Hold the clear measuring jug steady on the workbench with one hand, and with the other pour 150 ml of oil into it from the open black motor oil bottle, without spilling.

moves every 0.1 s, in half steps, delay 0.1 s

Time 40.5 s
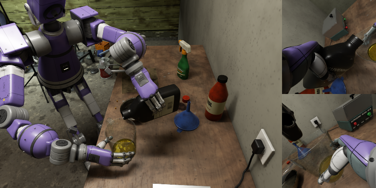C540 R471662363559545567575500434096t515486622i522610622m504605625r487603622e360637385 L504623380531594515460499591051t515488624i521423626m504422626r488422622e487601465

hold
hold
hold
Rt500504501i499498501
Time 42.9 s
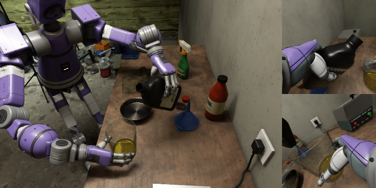C540 R471662363559545567575500434096t515482621i521615619m504610623r487609621e360637385 L514618394487593465431517570050t515488624i521423626m503423625r487423621e497615491

Rt501488491i500513489 L532496546480468503500
Rt499494495i500508494m500508494r500509494 L532498546478468505500
Rt500497497i500502499m500504497r500506496 L532496546478468505500
R499498498i500498502 L530498548480468503500
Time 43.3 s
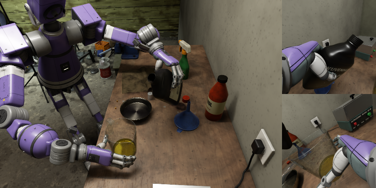C540 R471662363559545567575500434096t515468611i521629608m504624614r487623611e360637385 L521617403495586449416524548050t515488624i521423626m503423625r487423621e498620503

R493496495i500496503 L530496548480468503500
R489492489i500496503 L530498545481468505500
R481486479 L532498546479468506500t500468493m501511497
R476478473 L530498545478468505500
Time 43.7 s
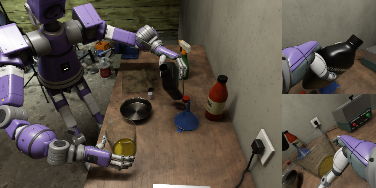C540 R469661361559545567575500434096t516468611i521625611m504625613r487626609e359637384 L528616412506577437406526523050t515488624i521423626m503423625r487423621e497624513

R471468467 L530496545480468503500e492510535
R466460460 L530498545480466503500e492510529
R462452456 L530496545480466503500e493512526
R462454459 L529500543480468503500
